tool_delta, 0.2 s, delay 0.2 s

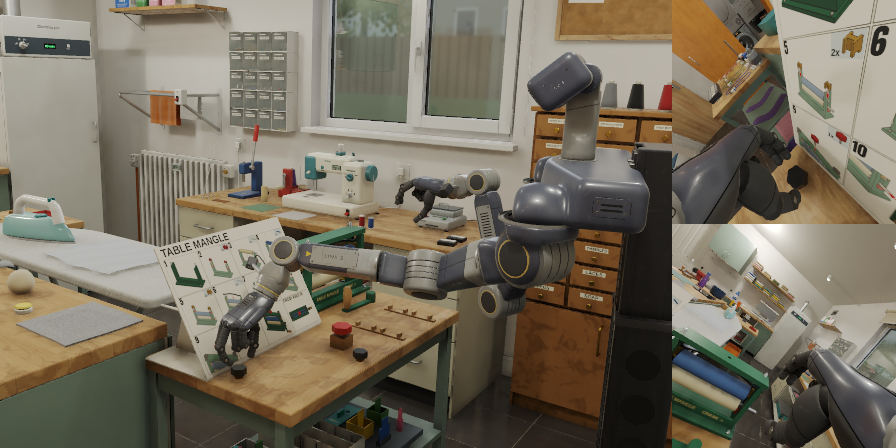R 209 365 1813, -44 81 38, -61 -59 53, 56, tips 15 11 125, 23 82 126, 7 82 125, -10 40 66, -22 39 60. L -191 593 1333, 1 100 0, 78 0 63, 40, tips 15 -19 124, 23 -74 125, 6 -74 126, -10 -40 66, -22 -39 59. Base. Camera 644, 1 22 98, 100 -3 0

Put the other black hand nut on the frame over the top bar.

R500500500t500500500i500500500r500500500l501500500 L499499528500500500501t500501500i500500500m500500500r500500500l500500500 B500500500
